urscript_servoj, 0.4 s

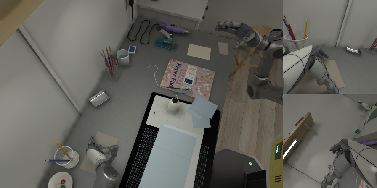R joints 7 31 60 140 -112 71 -93, 436 -398 373, 75 65 13, 65 -76 3, 104, tips 9 -10 133, 25 112 135, 7 113 135, -11 113 131. L joints 48 29 -20 56 -110 51 -159, 817 124 34, 2 -69 -72, -100 -6 3, 74, tips 9 10 133, 16 -112 134, 6 -47 81, -11 -43 71. Torso joints 580. Camera 556 290 964, 17 -45 -88, -94 -35 0
servoj([0.1139, 0.5361, 1.0500, 2.4400, -1.9467, 1.2326, -1.6237]) # right
rq_move(0) # right
set_thumb([0.009, -0.010, 0.133]) # right
set_index([0.025, 0.112, 0.135]) # right
set_middle([0.007, 0.113, 0.135]) # right
set_ring([-0.011, 0.113, 0.131]) # right
servoj([0.8439, 0.5136, -0.3457, 0.9688, -1.9187, 0.8829, -2.7718]) # left
rq_move(74) # left
set_thumb([0.009, 0.010, 0.133]) # left
set_index([0.016, -0.112, 0.134]) # left
set_middle([0.006, -0.047, 0.081]) # left
set_ring([-0.011, -0.043, 0.071]) # left
set_torso([0.580])

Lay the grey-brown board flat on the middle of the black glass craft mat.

servoj([0.1141, 0.5366, 1.0501, 2.4408, -1.9471, 1.2331, -1.6227]) # right
servoj([0.8353, 0.5279, -0.3353, 0.9558, -1.8913, 0.8870, -2.8084]) # left
set_index([0.017, -0.113, 0.135]) # left
set_ring([-0.010, -0.043, 0.072]) # left
